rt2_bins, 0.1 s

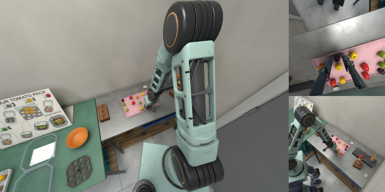R 414 168 33, 23 13 -97, -50 87 0, 37. Camera -6 145 716, 60 8 -79, 14 -99 0

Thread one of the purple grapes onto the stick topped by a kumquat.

0 128 128 128 128 128 128 219
